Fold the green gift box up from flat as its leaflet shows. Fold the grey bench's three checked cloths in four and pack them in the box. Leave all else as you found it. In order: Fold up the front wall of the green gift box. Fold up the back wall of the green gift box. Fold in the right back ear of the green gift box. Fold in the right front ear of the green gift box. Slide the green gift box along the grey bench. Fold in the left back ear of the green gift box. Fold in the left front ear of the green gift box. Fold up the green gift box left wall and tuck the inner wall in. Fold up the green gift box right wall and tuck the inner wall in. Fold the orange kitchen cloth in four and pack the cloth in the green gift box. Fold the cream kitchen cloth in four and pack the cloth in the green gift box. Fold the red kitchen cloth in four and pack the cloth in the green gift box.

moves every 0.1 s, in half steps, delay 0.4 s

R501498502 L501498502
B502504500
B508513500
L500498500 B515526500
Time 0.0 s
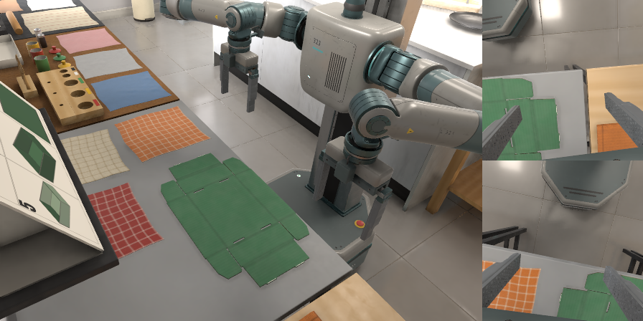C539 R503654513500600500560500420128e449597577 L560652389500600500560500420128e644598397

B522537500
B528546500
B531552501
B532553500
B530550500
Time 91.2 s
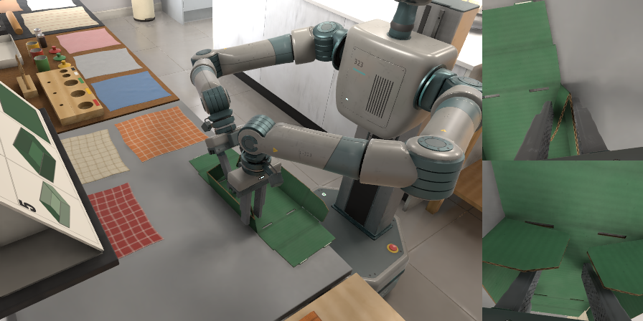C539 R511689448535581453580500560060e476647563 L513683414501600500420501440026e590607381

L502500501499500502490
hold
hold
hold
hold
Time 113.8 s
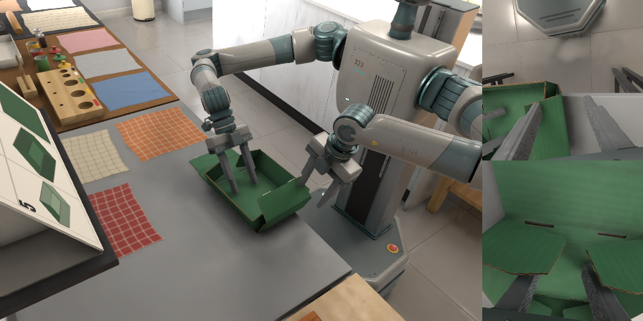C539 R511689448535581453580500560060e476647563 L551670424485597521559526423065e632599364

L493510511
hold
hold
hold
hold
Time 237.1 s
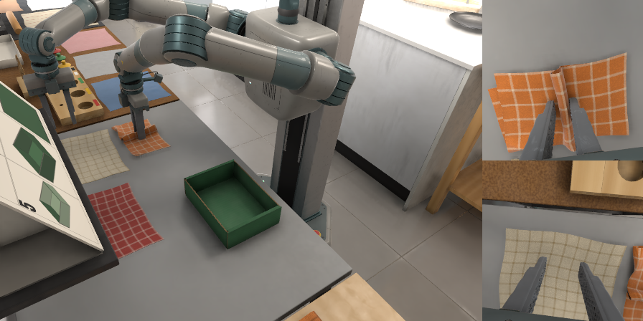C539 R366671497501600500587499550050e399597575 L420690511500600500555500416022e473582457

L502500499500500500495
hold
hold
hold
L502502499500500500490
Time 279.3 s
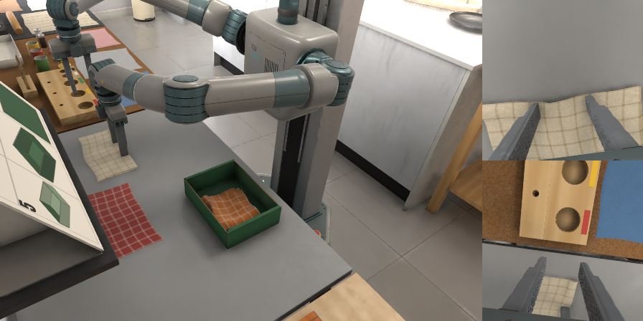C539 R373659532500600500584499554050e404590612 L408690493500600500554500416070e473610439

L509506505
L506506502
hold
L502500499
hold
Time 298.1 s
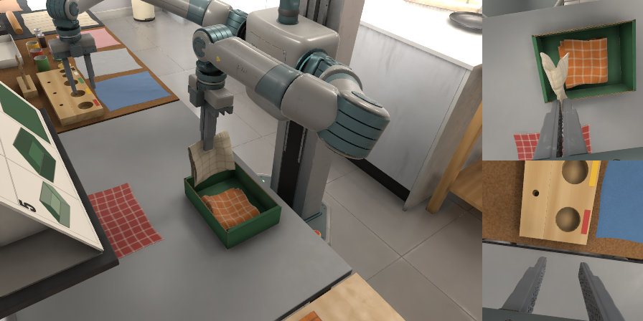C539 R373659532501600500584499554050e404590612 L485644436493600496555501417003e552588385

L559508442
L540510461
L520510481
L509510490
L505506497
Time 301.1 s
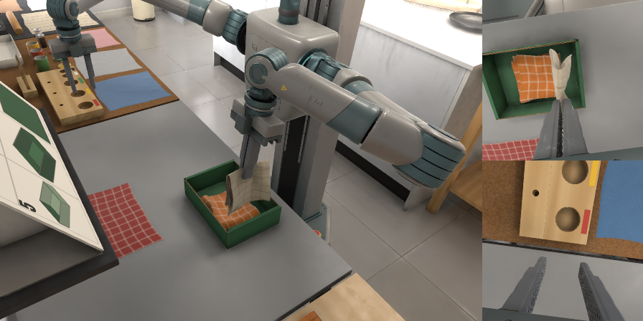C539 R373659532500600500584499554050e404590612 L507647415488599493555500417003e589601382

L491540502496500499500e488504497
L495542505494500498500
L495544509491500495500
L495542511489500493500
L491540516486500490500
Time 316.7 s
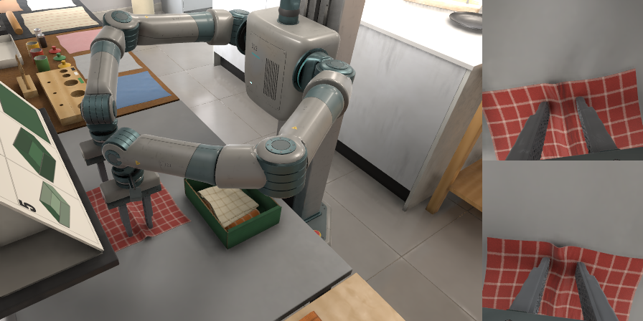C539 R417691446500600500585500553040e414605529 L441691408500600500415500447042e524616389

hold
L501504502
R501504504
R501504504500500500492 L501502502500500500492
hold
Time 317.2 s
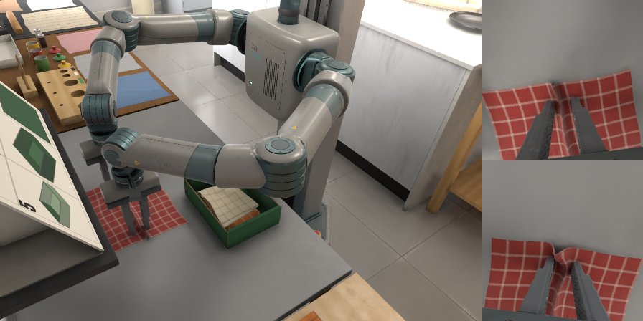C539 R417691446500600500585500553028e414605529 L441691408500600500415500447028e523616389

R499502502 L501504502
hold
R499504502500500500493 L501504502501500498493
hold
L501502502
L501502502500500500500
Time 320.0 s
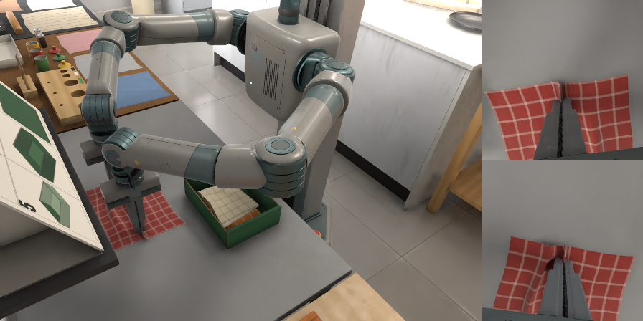C539 R417691446500600501585500553002e414605529 L441691409500600500415500447002e523616389

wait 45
R501502502500500500510
hold
hold
hold
R499502502500502500510
hold
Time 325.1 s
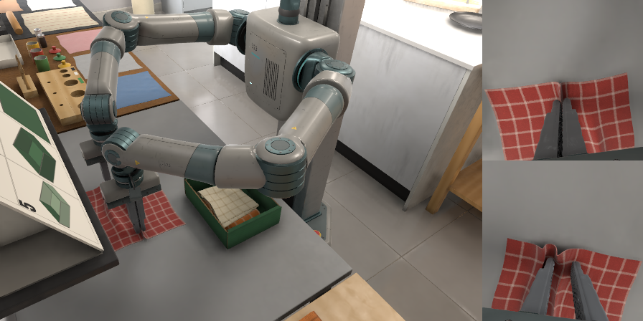C539 R417691446500600501585500553026e414605529 L441691409500600500415500447002e523616389

R499502504500500500510
hold
R499504504500500500510
hold
R499502502
hold
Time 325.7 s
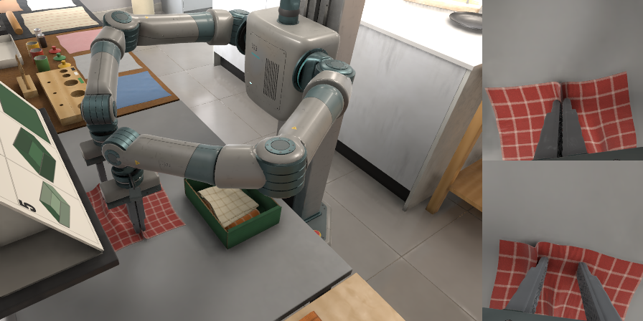C539 R417691446500600501585500553046e414605529 L441691409500600500415500447002e523616389

hold
R501496502499500498500
R501488504
R499478504
R499470502498500499500
R502468501
R501468502
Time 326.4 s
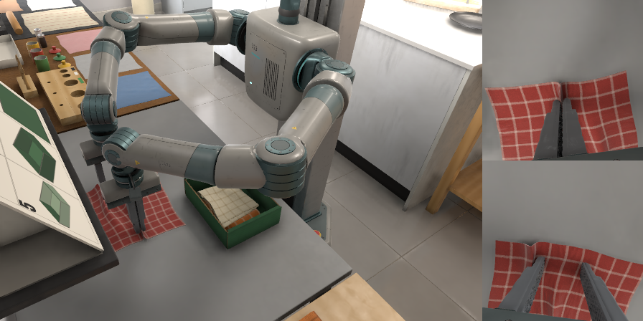C539 R417691446500600501585500553056e414605529 L441691409500600500415500447002e523616389

R501472502
R499478502
hold
R501494502
hold
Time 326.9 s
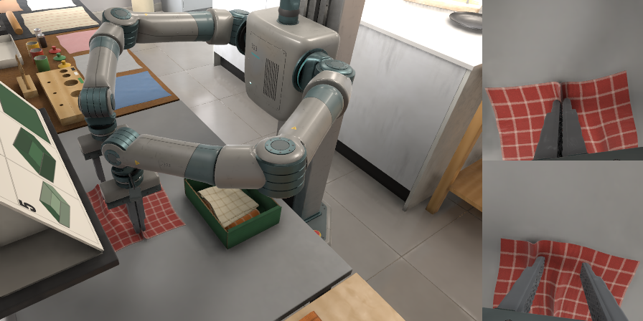C539 R417686446501600500585500553056e413603531 L441691409500600500415500447002e523616389

hold
R499498502
hold
R499502502500500500488
R500510500
R500518500
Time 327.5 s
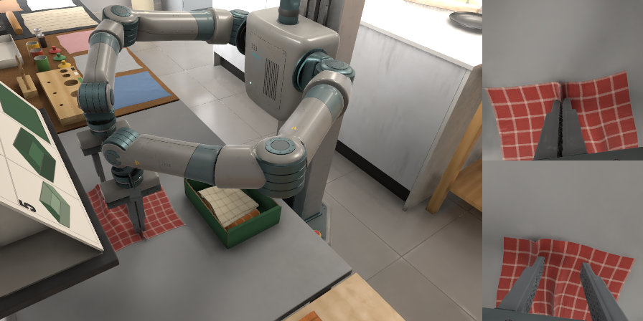C539 R417683446501600500585500553056e414602531 L441691409500600500415500447002e523616389

R500526500
R499528502
R499526502
R499520502e502514492
R501516502e503506497
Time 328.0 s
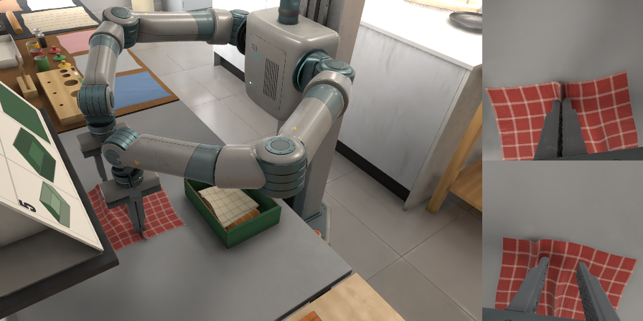C539 R417685446501600500585500553044e414603530 L441691409500600500415500447002e523616389

R501510502e503502497
Re501506496
hold
hold
hold
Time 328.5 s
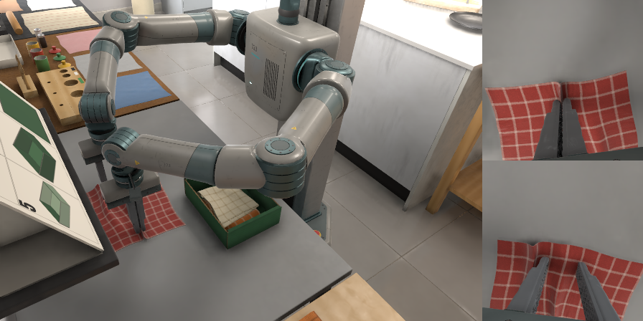C539 R417690446501600500585500553044e414606530 L441691409500600500415500447002e523616389

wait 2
R499500502
R499502502
R499504502
R501504502500500500490
R501504502500500500490
hold
R501502502
R501502502500500500494
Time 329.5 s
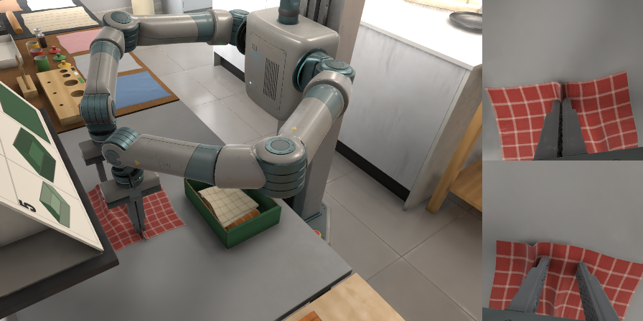C539 R417691446501600500585500553044e414606530 L441691409500600500415500447002e523616389

hold
hold
hold
R501502502500500500492
hold
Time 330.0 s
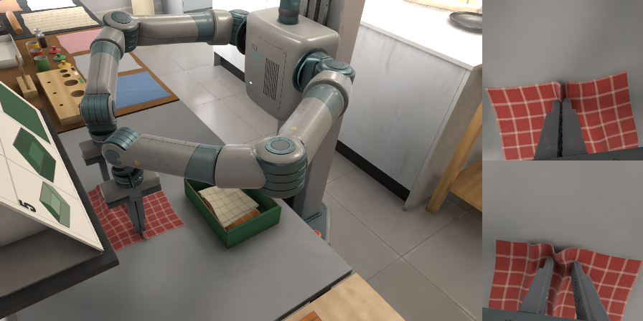C539 R417691446500600500585500553028e414606530 L441691409500600500415500447002e523616389

hold
hold
R501504502501500498493
hold
R501502502
hold
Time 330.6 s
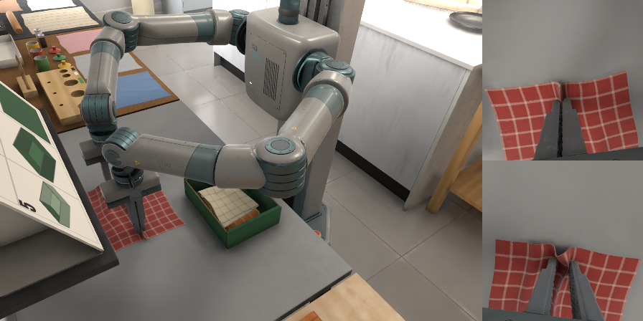C539 R417691446500600500585500553020e414606530 L441691409500600500415500447002e523616389

R501502502498500499493
R501502502498500499493
hold
hold
hold
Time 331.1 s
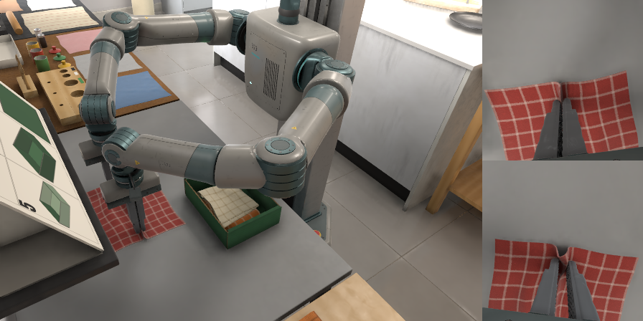C539 R417691446500600500585500553004e414606529 L441691409500600500415500447002e523616389

hold
hold
hold
R501504502
hold
hold
R501502502
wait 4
R499504502500498500495
hold
R499502504
hold
hold
hold
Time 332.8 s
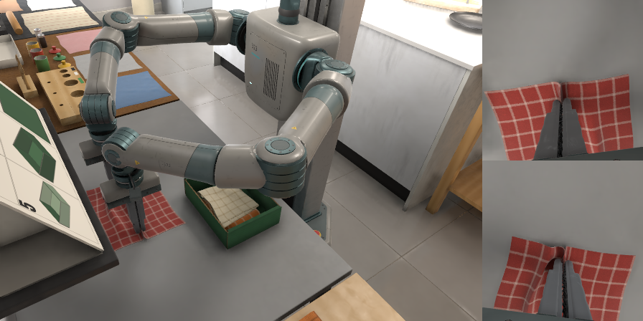C539 R417691446501600499585500553002e413606530 L441691409500600500415500447002e523616389

R501490502 L500490500
R501474502 L500474500
R501454502501500502500 L500454500500498500500
R501436504 L501436502
R501426504 L501424504
R498420506e508460502 L500420506
R496420507e507462504 L498418506
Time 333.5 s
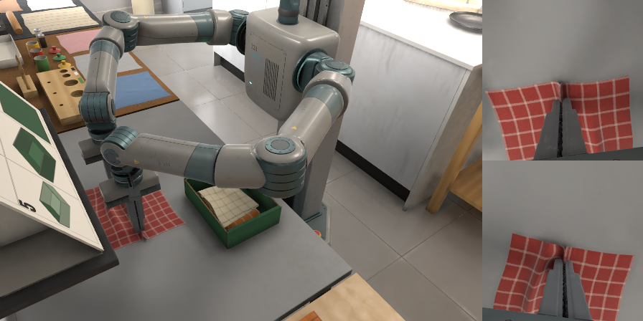C539 R417689446501600500585500553002e413605530 L441689408500600500415500447002e523615389

R493420511e507460506 L495420509
R486420519e503462513 L487420517
R478422527e498464522 L478422527
R467436537e492472531 L467434537
R461452545e486482536 L459450543
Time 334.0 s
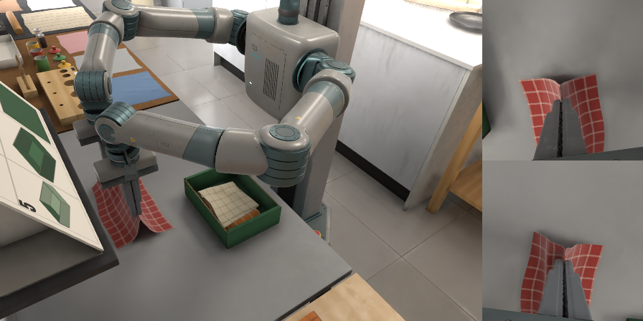C539 R417673446500600500585500553002e414597531 L440673409500600500416500446002e524609390

R453472551e480492542 L453472549
R447484558e477498548 L447484556
R439492562e474504551 L441492563
R437494564e475506553 L439494564
R439496562e476510549 L440496560
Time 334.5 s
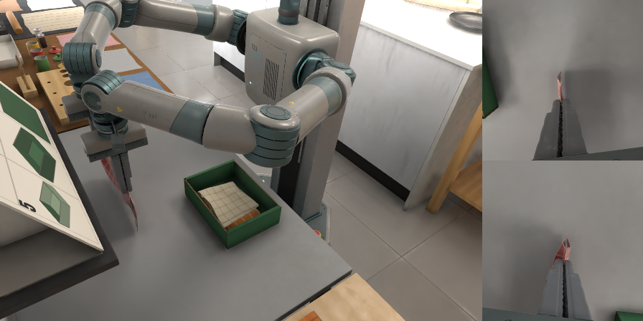C539 R411660453500600500585500553002e413589537 L434660415500600500416500446002e518601394

R445498556e481510540 L445496556
R454498548e484510535 L454498548
R462500539e489508526 L462500539
R469502531e490510520 L469502531
R477504525e493508517 L475504524
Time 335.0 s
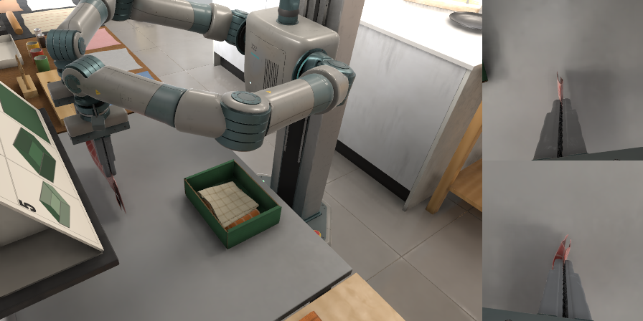C539 R398658465500600500585500553002e408589549 L422658427501600500416501446002e505599403

R483504518 L483504518
R488504513 L489504511
hold
hold
hold
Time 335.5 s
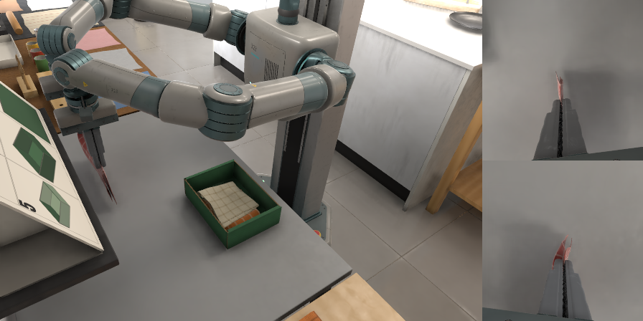C539 R390659472500600500585500553002e405590556 L414659435500600500416500446002e496599411

hold
hold
hold
hold
hold
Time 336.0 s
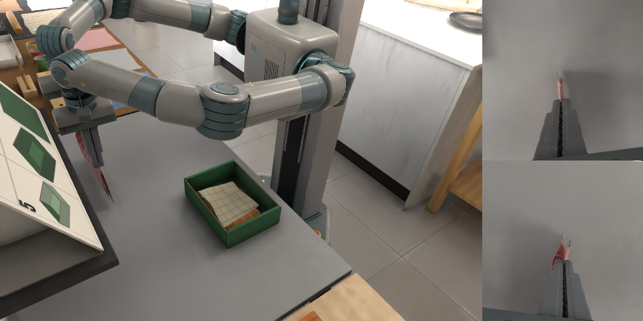C539 R389660473500600500585500553002e405590557 L413659436500600500416500446002e494599412

hold
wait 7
R505506504499498502500 L505506504498500501500
R511514505497498503500 L511516507497500503500
R516526511496500507500 L516526511496500507500
R522530512494500509500 L521530514495500509500e523508477
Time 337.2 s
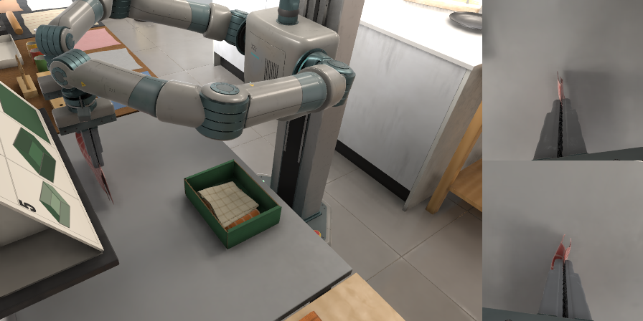C539 R389660473500600500585500553002e405590557 L413659436500600500416500446002e494599412

R526532518492500512500 L528532518492500512500e526508474
R532532519490500514500 L533532522492500514500
R535530522489500516500 L535532524491500516500
R537530523489500516500 L537530523489500516500
R537530523489500518500e495496534 L535530522489500518500
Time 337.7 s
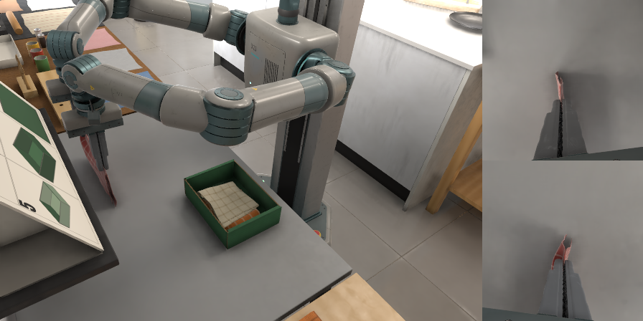C539 R391664475496600498584505554002e404591561 L415664437496600497416495446002e497601410

R537530525489500518500 L535528522489500518500
R537528525488500520500 L537528523488500520500
R535528524488500520500 L537528523488500520500
R533530522486500519500 L535530522488500520500
R533532522487500517500 L533532522489500518500
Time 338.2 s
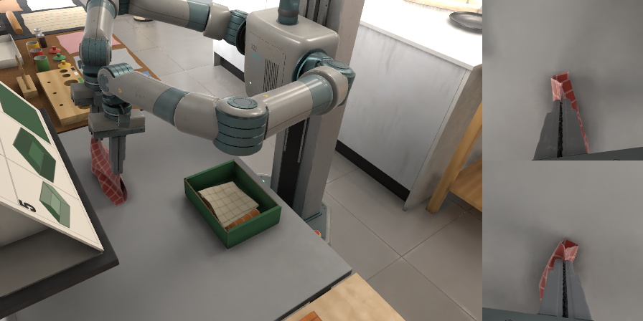C539 R398671479483598490583520552002e402591569 L422671442484598489417481447002e504602403

R535532522489500518500 L533532522487500517500
R533532522489500518500 L533532522487500517500
R533532522489500518500 L533532522487500517500e499518498
R533532522489500518500 L534534520489500518500e499520498
R533530522489500516500 L532530519489500516500
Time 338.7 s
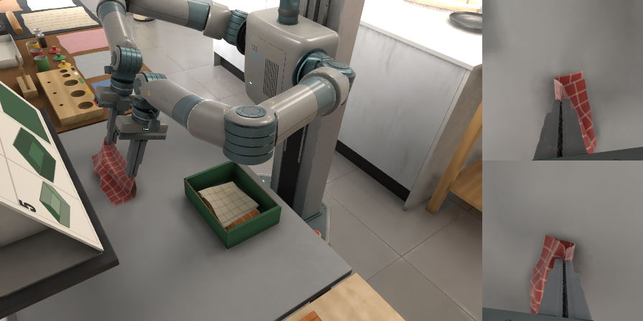C539 R405678484470593481579536550002e401591574 L429678446470594481421465450002e508605399

R530524519492500514500 L530526519492500514500
R527520516493500511500 L526518518493500511500
R521514514495500509500 L523514515496500507500
R514508508
L507502504
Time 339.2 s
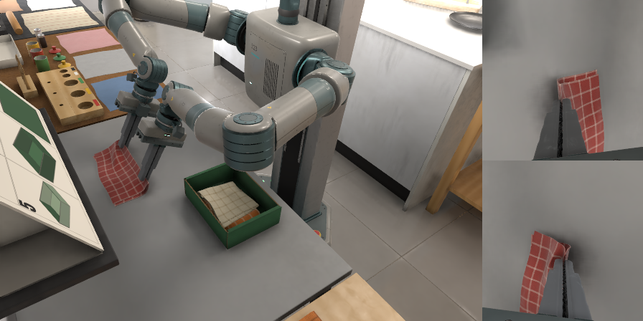C539 R412685488458587473573550546002e400596574 L436685451458587473427450453002e508608399

L504500501498500501500
hold
hold
hold
R501496502500500500517 L502496501500500500517
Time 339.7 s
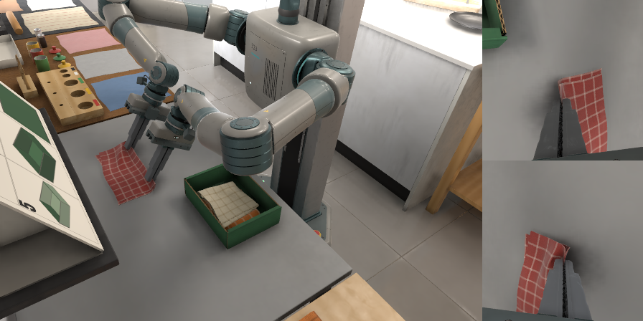C539 R415687490454584471571554545002e399599573 L439687453455584471429446454002e507611399

R501494502500500500520 L502496501500500500520
R503490503e502490501 L503490503
R507484504 L507484506
R514474508 L512474509
R520464512 L520464512
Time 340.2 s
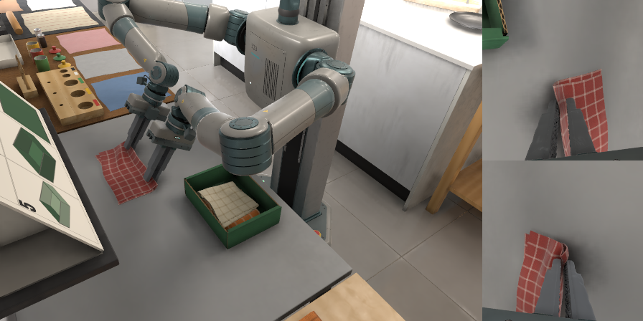C539 R415687490454584471571554545021e399599572 L439687453455584471429446455022e507611399

R526452518 L526452518
R530448519 L530446519
R522460517 L523460515
R514478508 L514478508
L506494502
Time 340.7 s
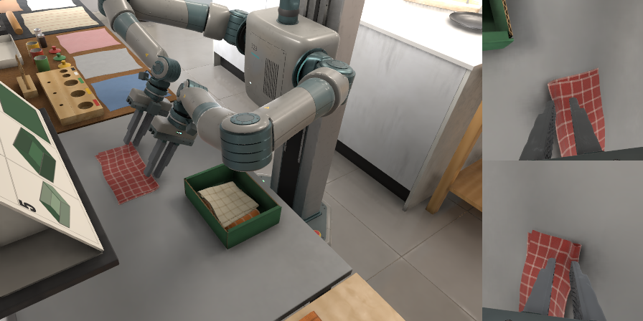C539 R418683492454584471571554545022e400596573 L441683454454584471429446455022e507609399

hold
hold
hold
hold
hold
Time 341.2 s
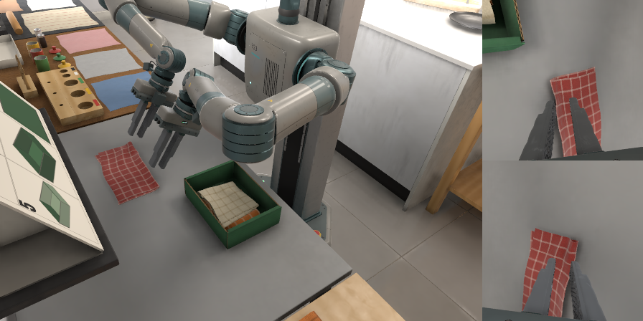C539 R421677494454584471571554545022e401591574 L445677456454584471429446455022e508604400

L501498502
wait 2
R496492514501500498504 L499494504504494499503
R491484526504500495512 L496492505509486498507
R483474541505500491500 L494490509516476496500
R479468552508500488508e505476582 L491490512518472495505
R479464563508500486500e507474595 L490490514522466494500e487500509
R479462569511500484509 L488490513524464494505
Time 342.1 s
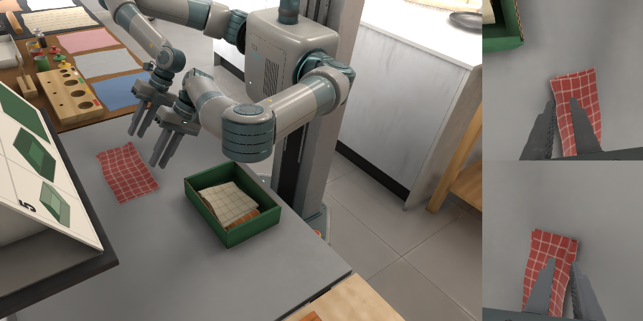C539 R421677494454584471571554545027e401591575 L445677457455584471429446454025e507604400

R482460572511498482500 L488492515525460492500
R484460572511498482509 L488494515525460492505
R486462573511500482500 L487496517525460492500
R488462573511500482509 L487496517524462494506
R493462577512500485500 L489498518524462494500
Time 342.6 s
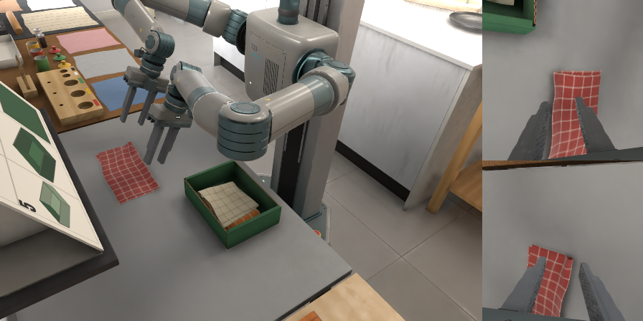C539 R416671505462589476575545548051e402586592 L442675459464590474439456434039e505604402

R498462582512500485509 L488498520524460494504
R506460593512500485500e528500586 L486500519521458493500
R510460600511500484509e535502592 L484502521517456492504
R515460604511500484500e535508591 L484504521514456494500
R518460602511500484509 L483506522512456493504
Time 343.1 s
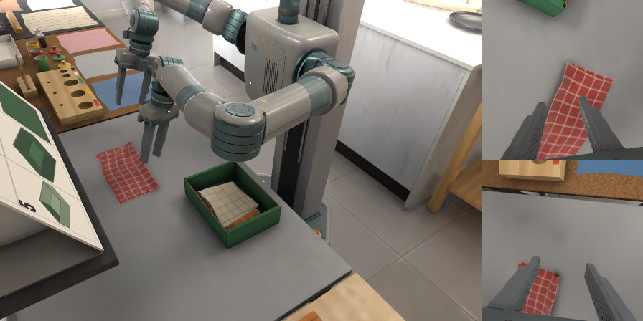C539 R413663521475595483580531551069e406584612 L439674462476595482460474412050e502606403

R521462597512500485500 L482510522510456494500
R521466591512500485509 L479514523510454494504
R520472578512500485500 L481516524510454494500
R518476563511500484505 L483518524512454493504e475514524
R514484541510500486500 L483520522512456493500
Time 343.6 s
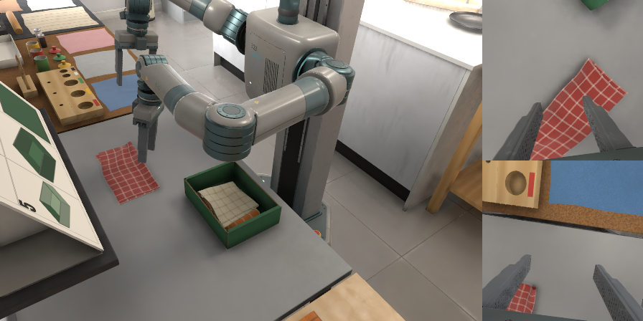C539 R415655542486598490583517553096e413586632 L436675467485598489489487401062e498609407

R510490524509500490500 L486522521512456493504
R506494508506502493500 L489522518510456494500
L492522514510456494500
R504498501 L495524509510462494500
L498526506507472496500
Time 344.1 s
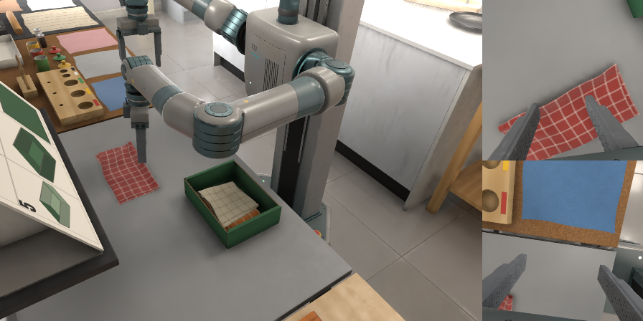C539 R418649558497600497584504554110e418590644 L431679472494600493523495403070e492612412

L501528502504484499500
R502498499 L504530501502492501503
L502526501
L502522499
hold
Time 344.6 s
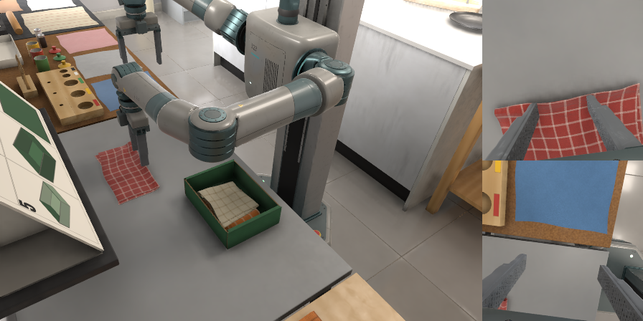C539 R419649559500600500584500554110e418589643 L429684475500600500550500413074e489617415

L502506499500500500497
L502500501
hold
hold
hold
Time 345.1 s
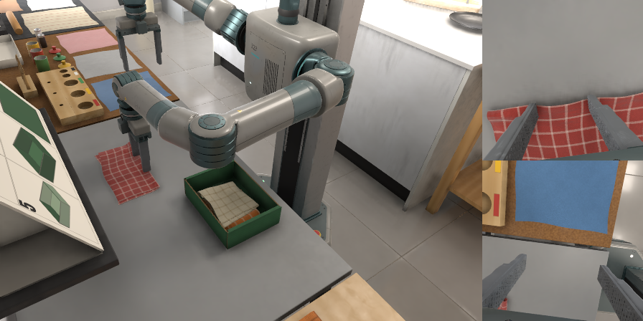C539 R419649559500600500584500554110e418589643 L429690475500600500553500415077e489621414

hold
L502498499500500500503
hold
L502498499500500500497
hold
hold
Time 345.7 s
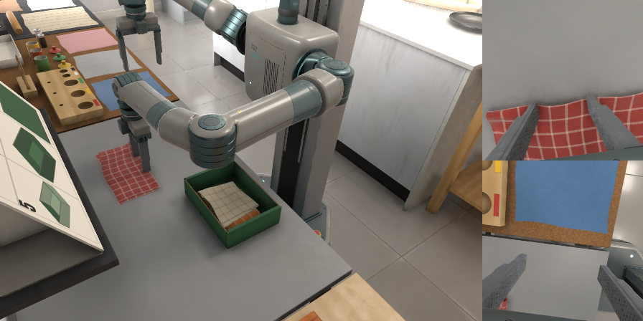C539 R419649559500600500584500554110e418589643 L429690475500600500553500415075e489621415

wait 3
L504498499
L504498499500500500503
hold
hold
R502498499 L502498499500500500497
hold
